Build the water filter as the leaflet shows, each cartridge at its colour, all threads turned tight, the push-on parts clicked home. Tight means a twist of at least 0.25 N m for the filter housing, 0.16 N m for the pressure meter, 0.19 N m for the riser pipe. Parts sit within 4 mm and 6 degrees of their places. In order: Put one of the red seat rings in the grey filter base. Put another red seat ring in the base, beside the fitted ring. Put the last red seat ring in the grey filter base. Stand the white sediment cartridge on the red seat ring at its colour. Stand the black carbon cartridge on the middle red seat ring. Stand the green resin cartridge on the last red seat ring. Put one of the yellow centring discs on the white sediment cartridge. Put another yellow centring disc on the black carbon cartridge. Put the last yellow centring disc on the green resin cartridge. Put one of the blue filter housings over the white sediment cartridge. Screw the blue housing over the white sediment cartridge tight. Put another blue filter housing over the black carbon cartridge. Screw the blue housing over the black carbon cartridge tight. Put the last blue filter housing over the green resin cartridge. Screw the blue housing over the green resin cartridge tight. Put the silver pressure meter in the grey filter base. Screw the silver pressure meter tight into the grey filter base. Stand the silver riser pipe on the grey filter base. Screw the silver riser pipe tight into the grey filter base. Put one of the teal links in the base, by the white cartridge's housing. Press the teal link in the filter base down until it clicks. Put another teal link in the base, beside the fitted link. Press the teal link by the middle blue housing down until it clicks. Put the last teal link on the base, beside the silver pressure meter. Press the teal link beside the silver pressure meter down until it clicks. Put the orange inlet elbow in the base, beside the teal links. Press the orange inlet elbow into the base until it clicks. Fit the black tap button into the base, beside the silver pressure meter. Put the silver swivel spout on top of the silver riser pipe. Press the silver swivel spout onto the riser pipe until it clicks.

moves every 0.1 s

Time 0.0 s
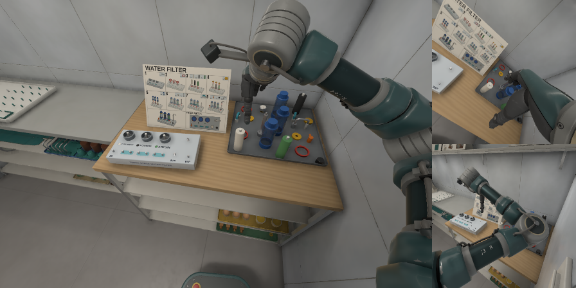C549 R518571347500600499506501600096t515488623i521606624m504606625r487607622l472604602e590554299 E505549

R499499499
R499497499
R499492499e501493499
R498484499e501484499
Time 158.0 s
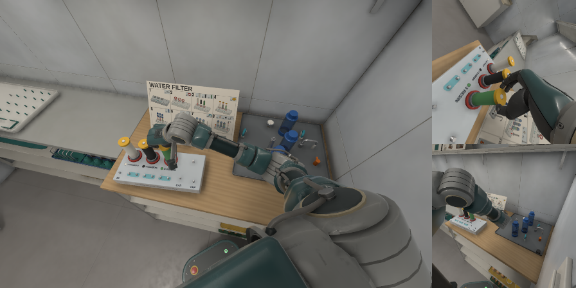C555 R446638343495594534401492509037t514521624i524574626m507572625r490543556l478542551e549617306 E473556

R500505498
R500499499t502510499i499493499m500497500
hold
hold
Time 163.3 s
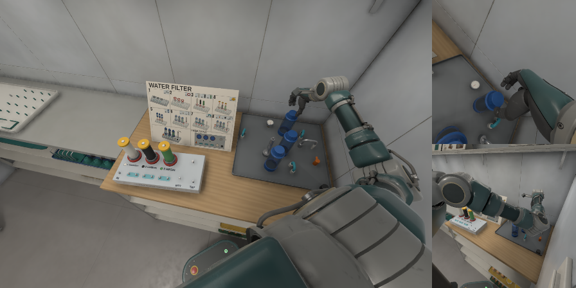C556 R587639395501600500493500600053t515513624i524581625m507581625r490540566l479539559e598596288 E473556

R500503497m500499500
R500508497500500501500
R500512497
R500513498
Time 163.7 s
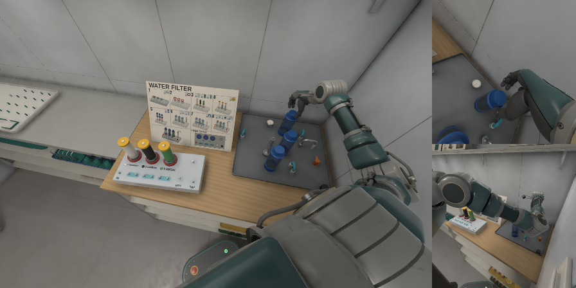C555 R587642394500600500493500600052t515513624i524581625m507580625r490540566l479539559e597597288 E473556

R500512498
R499510498
R499506498
hold
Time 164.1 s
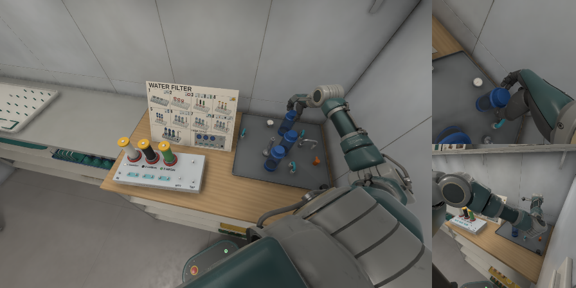C556 R587646394500600500493500600052t515513624i524581625m507580625r490540566l479539559e596598288 E473556

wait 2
Rt500506500i500494500m500495500
Rt500511500i500489500m500489500
Rt500512500i500488500m500488500
Rt500507500i500493500m500493500
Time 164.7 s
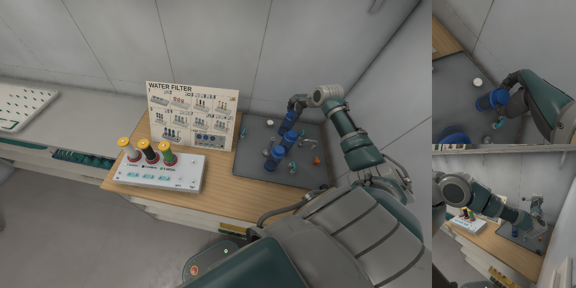C556 R587646394500600500493500600036t515521625i524571625m507572625r490540566l479539559e596598288 E473556

Rt500505499i499499500m500498499
Rt501514496i499496498m499495497r500500497l500500498
Rt501516496m499494497l501500497
Rt501514497i499494499r500500497
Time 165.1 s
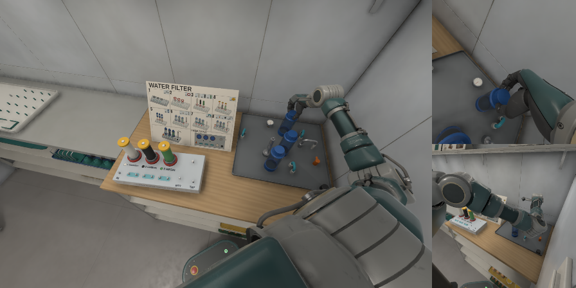C556 R587646394500600500493500600033t515523624i524571625m506572625r490540564l479539558e596598288 E473556

Rt501515497i499492499m500490498r500500497l501501497
R499497499r500500497
R499491499r500500497l500500498
R498483498r500500497l500500498
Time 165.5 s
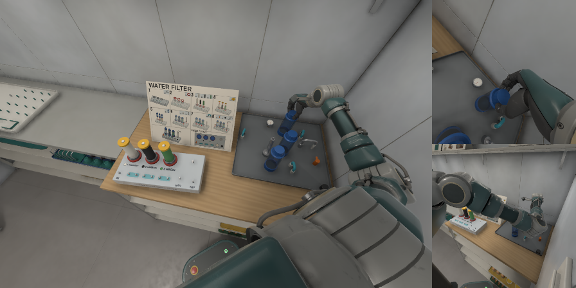C556 R587645394500600500493500600033t515522624i524570625m506571625r490540560l479540555e596598288 E473556

R490479495
R479479491
R464479486500497500500t500518496i499492498m500490497r500501498l500501498
R453478482500494500500t500520495i499491498
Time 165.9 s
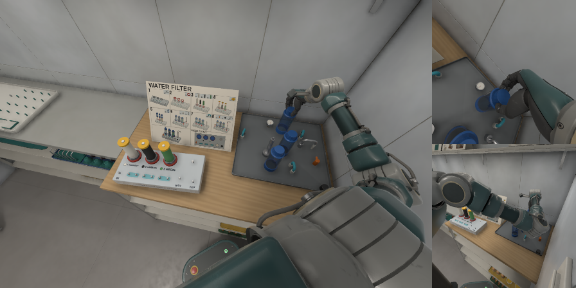C556 R580637391500600500492500600033t515522624i524570625m506571625r490540558l479540553e597597286 E473556

R447478481500491500500t501523494i499490497m500488496
R446479480499489500500r499501499l500501499
R445479480499487500500
R445479480500486500500r499502499
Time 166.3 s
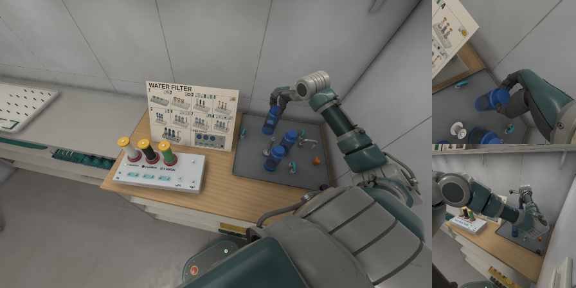C555 R559629384500600500477500597032t515523624i524569625m506571625r490541557l478541551e598597287 E473556

R445480480500485500500
R446481480500485501500
R446482480500484501500
R447483480500484501500
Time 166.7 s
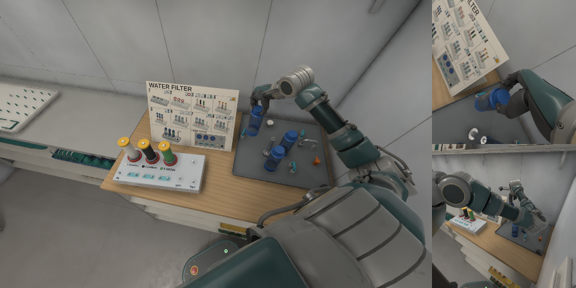C555 R537622376500600500458500591032t515523624i524569625m506571625r490542556l478542551e596596291 E473556

R453484482500485500500
R459486485499486500500
R462487486499487500500
R462487486500487501500
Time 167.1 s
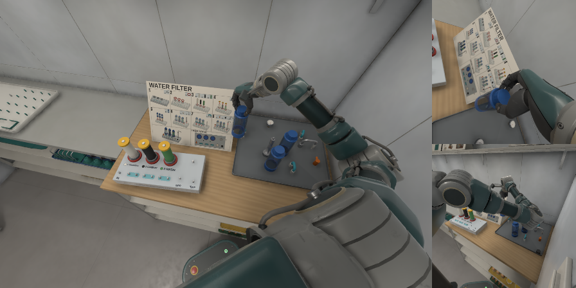C556 R520616370501600500440501580032t515523624i524569625m506571625r490542556l478541551e592595299 E473556

R457486484500485501500
R451484483500483501500
R445482483500481500500
R443482485500481500500
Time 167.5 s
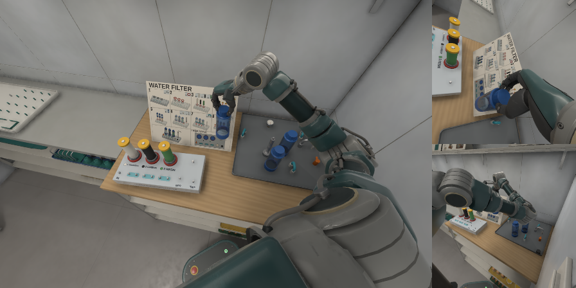C555 R501610363500600500424500564032t515523624i524569625m506571625r490542556l478541551e582597308 E473556

R443482487500481500500
R443482488500480501500
R443482489500480501500
R442483490500481501500
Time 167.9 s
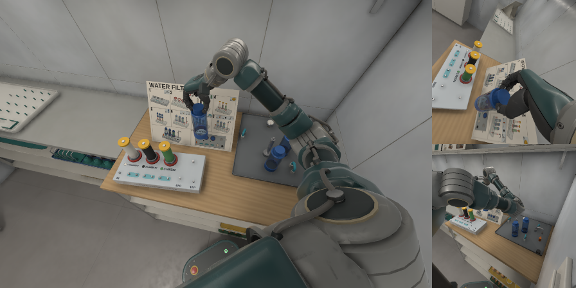C556 R479603359500600500409500541032t515523624i524569625m506571625r490542556l478541551e563597319 E473556

R442483490500481500500
R442484491500481500500
R442484491500482500500
R441485490500482501500
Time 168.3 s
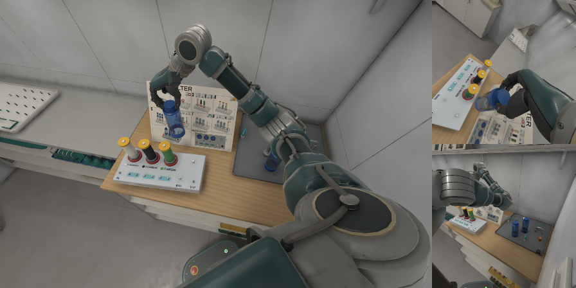C556 R456597355501600500401501516032t515523624i524569625m506571625r490542556l478541551e542593327 E473556

R441486490500483501500
R441487490500484500500
R441489490500485500500
R441491490500485500500
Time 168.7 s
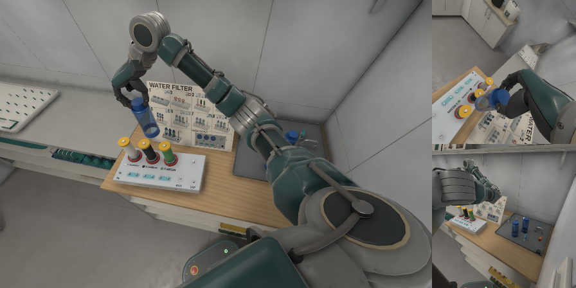C556 R432592351501600499400501493032t515523624i524569625m506571625r490542556l478541551e520586330 E473556

R441495490500486501500
R442500491501487501500
R451509492501489501500
R462517493501492501500
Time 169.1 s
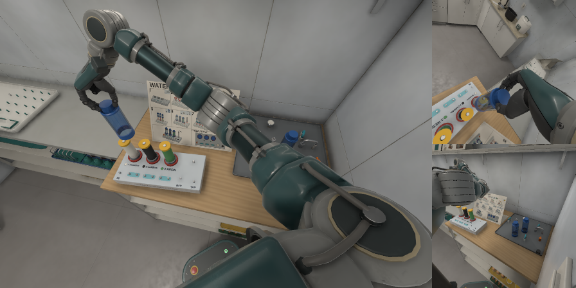C556 R410592348501600499403501474032t515523624i524569625m506571625r490542556l478541551e500577327 E473556

R479523496501494501500
R492522498501496500500
R500514499500498500500
R500505499
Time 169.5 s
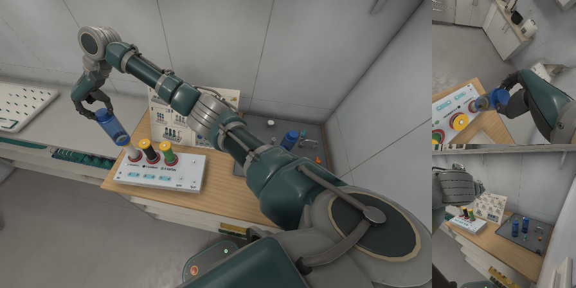C556 R404600347501600500405501468032t515523624i524569625m506571625r490542556l478541551e495578324 E473556

hold
hold
hold
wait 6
R501500498
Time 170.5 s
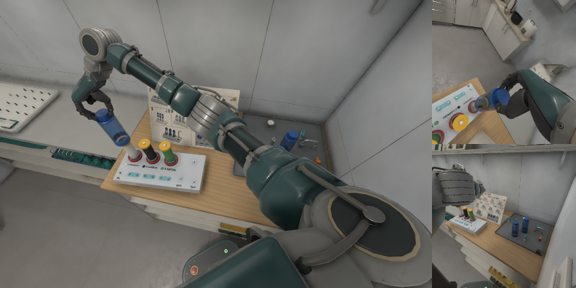C556 R404600347500600500405500468032t515523624i524569625m506571625r490542556l478541551e495578324 E473556

Rt501522494m500487495
hold
hold
R499501496503500501500
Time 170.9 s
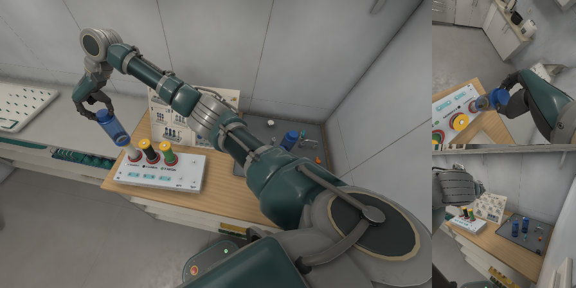C556 R405600347500600500405500468032t515523624i524569625m506571625r490542556l478541551e496578324 E473556

R499504494505500501500
R500513494
R500522496502500500500
R500527498
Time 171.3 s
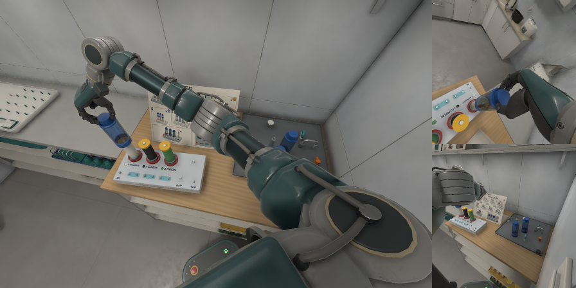C556 R404605346499600504405501468032t515523624i524569625m506571625r490542556l478541551e497582323 E473556

R500527498
R500525499
R500524498
R500522498
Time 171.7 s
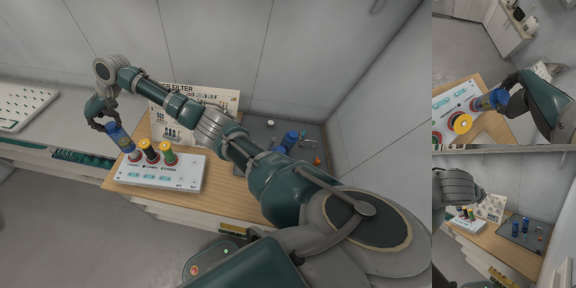C556 R404616346499600504405501468032t515523624i524569625m506571625r490542556l478541551e499587321 E473556

R500521498
R500519499
R500518498
R500516498
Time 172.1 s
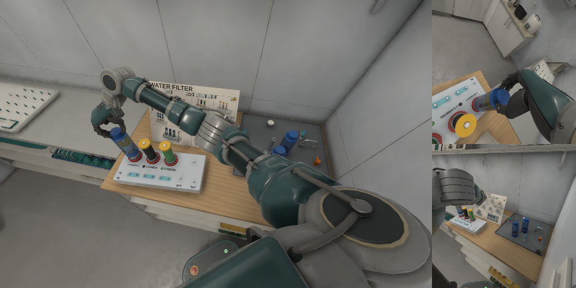C556 R404624346499600504405501468032t515523624i524569625m506571625r490542556l478541551e499591320 E473556

R499512498
R500507498
hold
hold
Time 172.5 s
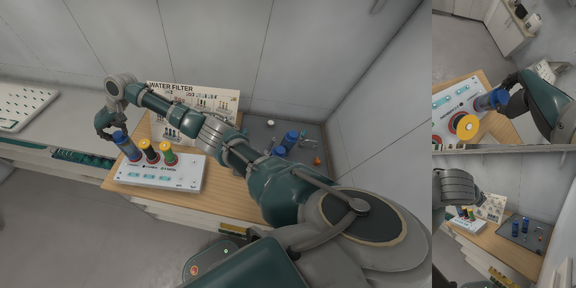C556 R404628346499600504405501468032t515523624i524569625m506571625r490542556l478541551e499592319 E473556

R500499499
hold
R499500499
R499501498
R500502498
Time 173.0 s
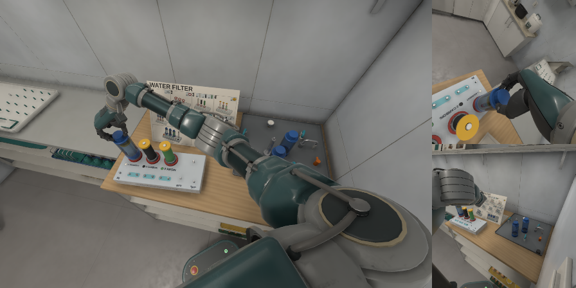C556 R404628346499600504405501468032t515523624i524569625m506571625r490542556l478541551e499592319 E473556

R500504498
R500504499
R500504499
R500499498500500500500t503523494i499493499
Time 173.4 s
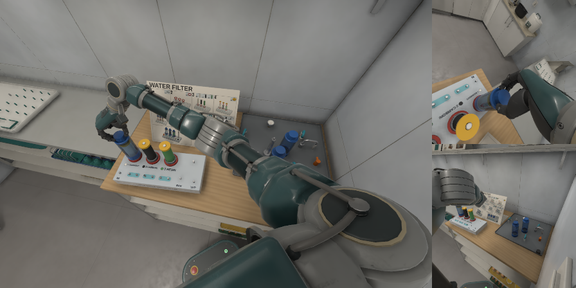C556 R404630346499600505405501468032t513522624i524568624m506571625r490542556l478541551e499593318 E473556

hold
hold
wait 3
R500499496500503500500
R499500496500521500500t504521494
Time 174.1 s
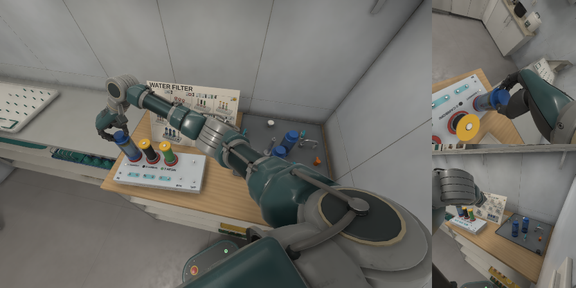C556 R404629346499600505404501472032t513522624i524568625m506571625r490542556l478541551e500593318 E473556

R499501497500540500500t504520495i498494499m500488496
R499501497500552500500
R499501497500556500500t505518496m500488496
R500501498501557500500
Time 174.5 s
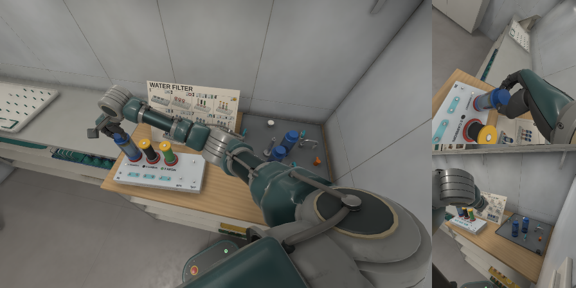C556 R404630347502600503409501541032t513523624i524569626m506572625r490542556l478541551e503600315 E473556

R500501498501556500500t505517496m500488496e481505485
R501501498500556500500e477489496
R501500498500556500500t503515496e473471506
R502501498500557499500e466460507
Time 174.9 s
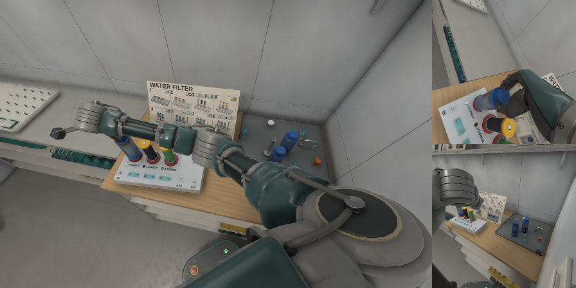C556 R404630347503600501462501592032t516525624i524571626m506573625r490542556l478541551e496597313 E473556

R502500498500556499500e458455500
R503500498500554499500t500514497i498490498e454455491
R503500498500551499500t499513497e452455481
R504499498500537499500
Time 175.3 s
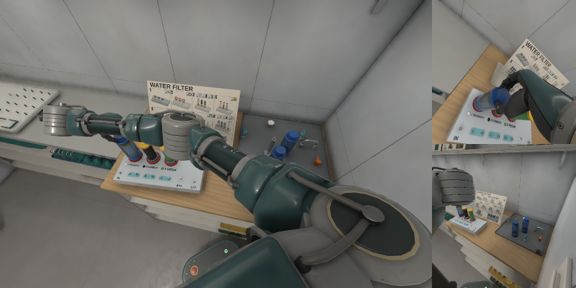C556 R404630347503600498525501597032t517524624i524571626m506572625r490542556l478541551e480580311 E473556

R504499497500518499500
hold
hold
R503499499500500500500t497514497
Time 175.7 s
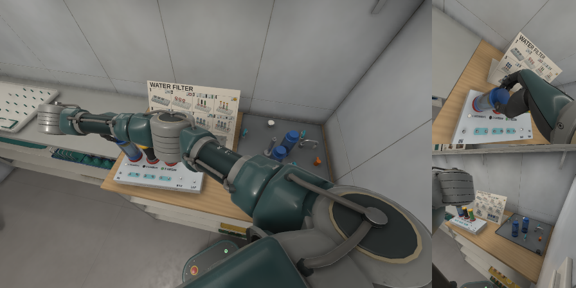C556 R404630347504600498539500592032t518524624i524571626m506572625r490542556l478541551e476577308 E473556

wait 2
Rt496516496i499492498
Rt497512497i499494498m500492497
R503499497t499504499i500498499m500497499
R504499496t500499500i500501500m500501500
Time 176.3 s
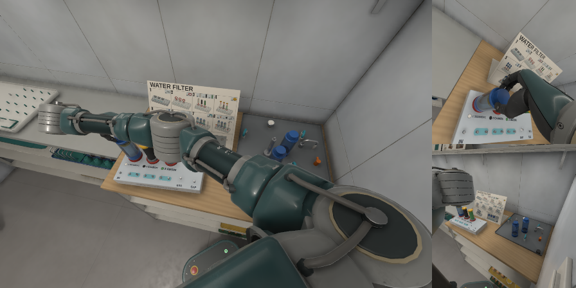C556 R404630348503600498539500592033t517523624i524570625m506572625r490542556l478541551e476577308 E473556

Rt500499500i499501500m500501500e499496501
R503499497499498499500t499498500i499501500m500501500
R501498499500483501500t500497500i499501500m500502500e517490521
R500499500501465502500t499494500i499506500m500505500r500499501l500499501e534490537
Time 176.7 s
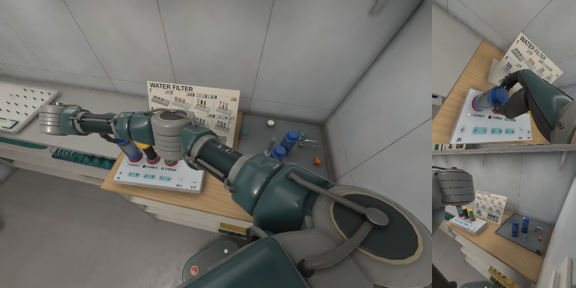C555 R404630348503600498532501595039t518521624i524574626m506575626r490542556l478541551e478575312 E473556

R501500500501453502500t499493500i499507500m500507500r501497503l501497503
R501501500499449502500t498495500i500506500m500505500r500498506l501498505
R500499499499446502500i500502500m500501500
R500499498499446501500i501499500r500500503l500500503
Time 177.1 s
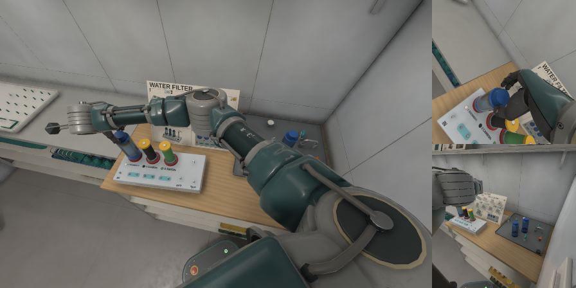C556 R404630348501600500474500597051t516515624i523580626m506580626r490540560l479539555e496574326 E473556

R500499497500446501500t499500500r500500502
R500499497500447500500r500500502l500500502
R500499498500451501500r500500502e520494509
R499498498500455501500r500500502l500500502
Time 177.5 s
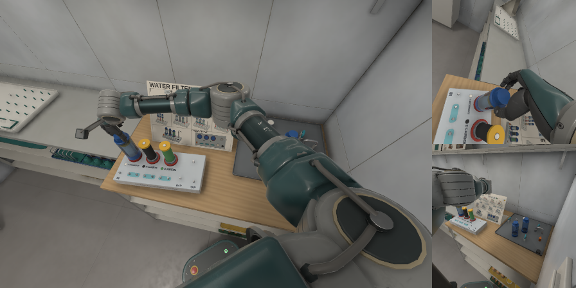C556 R404630347501600500412501547050t515514624i524579626m506579626r490540564l478539558e508573331 E473556

R500499499500459501500r500500502
R500499498500460500500l501500502
R500500497499460500500
R500499497499459500500
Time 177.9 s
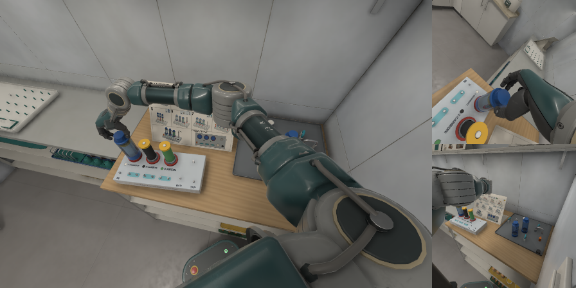C556 R404630347501600501400501500050t515514624i524579626m506579626r490540566l479539559e507574331 E473556

R500500498500458500500
R500500498500458500500
R500499496500468500500
hold
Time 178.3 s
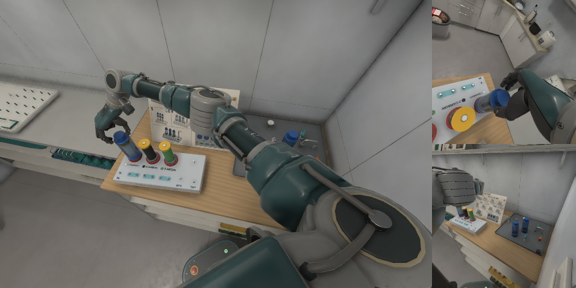C556 R404630346500600500418499443050t515514624i524579626m506579626r490540566l479539560e494574324 E473556

R502499498501496500500
hold
R501500499
hold
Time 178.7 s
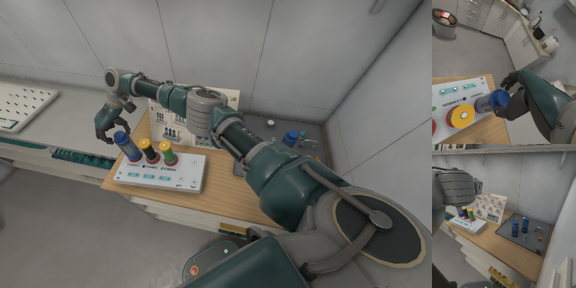C556 R404630346499600500420500440050t515514624i524579626m506579626r490540566l479539560e493574324 E473556

hold
R500500500t500504500i500496500m500496500
R501500503t500510500i500490500m500490500
Rt500512500i500487500m500488500
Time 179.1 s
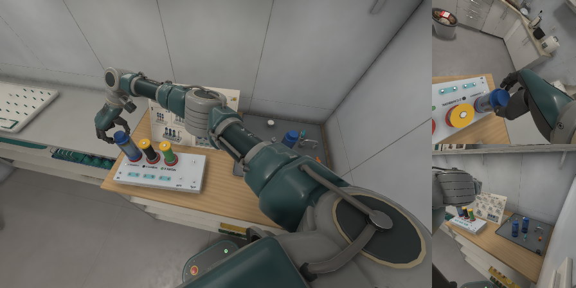C556 R404630347500600500420500440042t515518625i524575626m506575626r490540566l479539560e492573323 E473556

Rt500510500i500493500m500494500
Rt500500499i499498499m500498499
R501500499500503500500t500507498i499496498m500496498r500500499l500500499
R500500500500516500500t501514496i499492498m500493497r500500497l500500497e518501510
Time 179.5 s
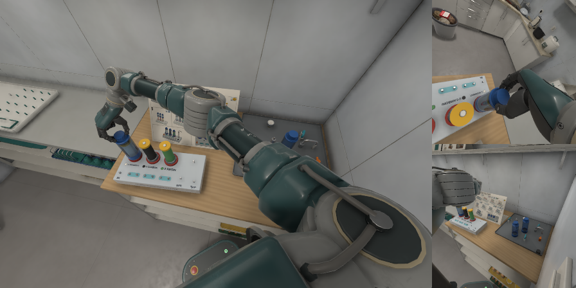C556 R404630348500600500420500440035t515521625i524571626m506572626r490540566l479539560e492573323 E473556

R500499500501529500500t501518496i499491498m500491497
R500499499501537501500r500500497l501500497
R499499499500539501500i498491498r500500497l501501497
R499499500500540501500
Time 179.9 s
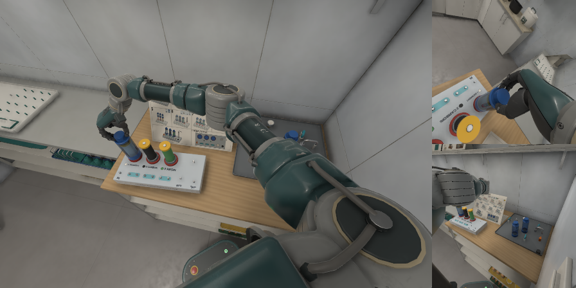C556 R404630348500600500402500482033t515522624i524570625m506571625r490540562l479539556e505574330 E473556

R499499500500540501500r500500497l500500498e514494507
R499498500500540501500r500501497l500500498
R499499500500541501500
R498499500500544500500
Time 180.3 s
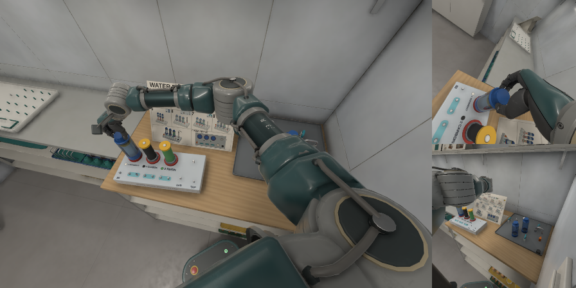C555 R404631348500600500407500536033t515522624i524570625m506570625r490541558l479540553e509571332 E473556

R498498500501547500500t501517496r500501498l500501498
R499499500501550500500
R499499500501553500500
R499499500500555500500r499501499l500501499
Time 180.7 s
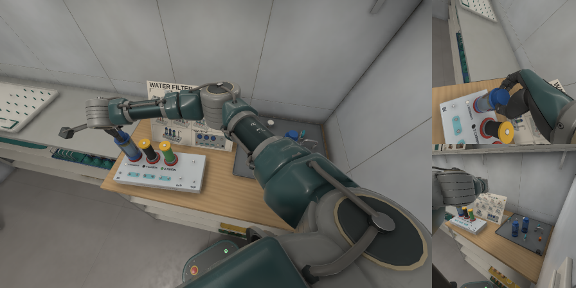C555 R404631348500600500450500586033t515521624i524569625m506570625r490541557l478541551e500573328 E473556

R499498500500556500500e451502472
R500498499501554500500
R500498499501551499500
R500498498500544499500e452492461
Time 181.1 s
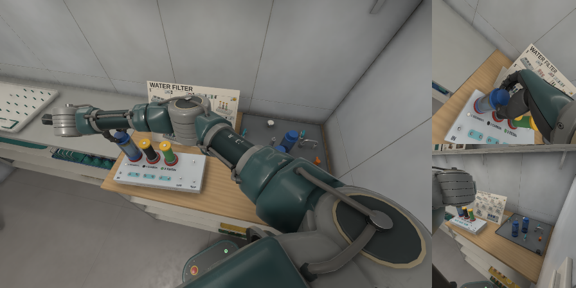C555 R404631349499600500513500599033t513521624i524568625m506570625r490542556l478542551e482574317 E473556

R501498498500527499500
Rt506519496r500501500
R501498498500502500500
hold
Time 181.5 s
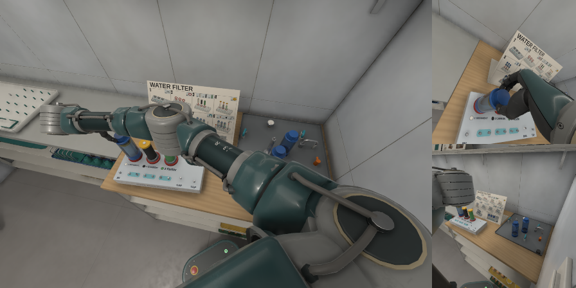C555 R404631349500600500543500590033t513521624i524568625m506570625r490543556l478542551e475572310 E473556

Rt505518496i499493498
Rt502509499i500497499m500496499
Rt499500500i500499500m500501500
Rt500499500i500501500
Rt500498500i500502500m500502500
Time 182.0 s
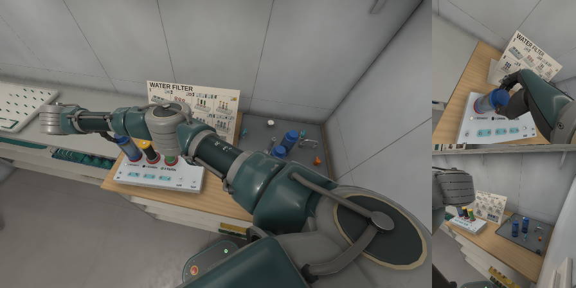C555 R404630349500600500544500590035t513520624i524569625m506571626r490543556l478542551e475572310 E473556

R500499498500488500500t500498500i500502500m500502500
R500499498500470499500t500497500i500503500m500503500
R502500499499455499500t501494500i500508500m500507500r500500503l500499501e543501536
R502500499499449500500t501496500r500500504l501498505
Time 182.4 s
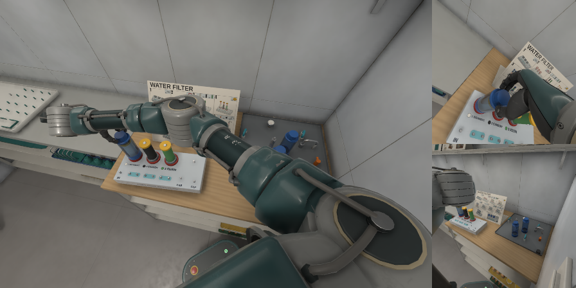C555 R404630349501600501519499598041t513517624i524572625m506574626r490543556l478542551e485573319 E473556

R502500499499447500500t502498500r500499503l500499504e547497531
R501500498500446500500t501500500r500498506l501499506
R501500498500446500500e540494521
R500500498499447500500m500499500r500500503l501499504
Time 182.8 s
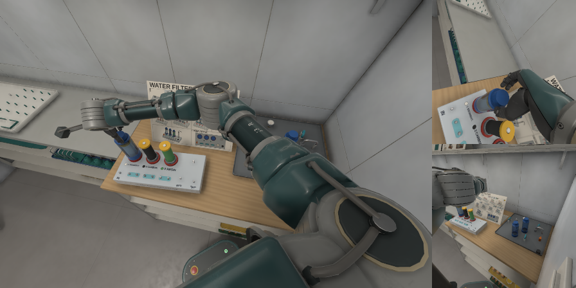C556 R404630348501600501441500581050t515514624i524579625m506580626r490541563l479539557e502571329 E473556

R500499499499450500500r500500502l500500502e525494510
R500499499500455501500
R500499499500459501500
R500500498499461500500r500499501
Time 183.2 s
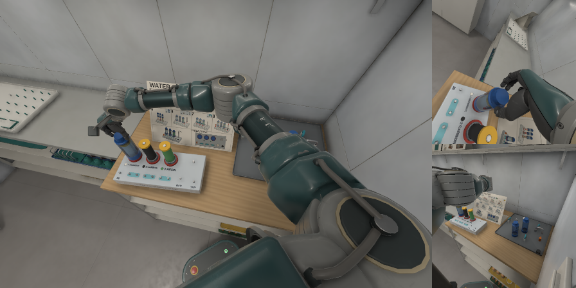C556 R404630348501600501404500529050t515514624i524579625m506579626r490541565l478539559e509570332 E473556

R499500498499462500500
R500500498499462500500
R500500498500460500500
R501500498500458500500
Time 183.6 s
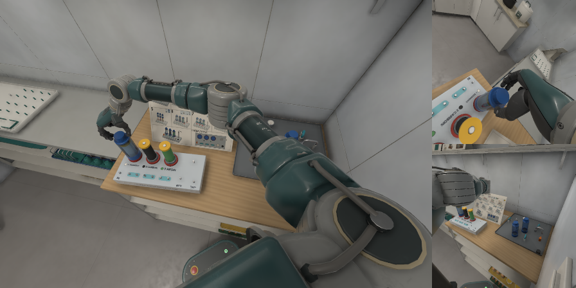C556 R404630348500600500403500477050t515514624i524579625m506579626r490540566l478539559e504574329 E473556

R501500497500462500500
R501500497500476500500
hold
hold
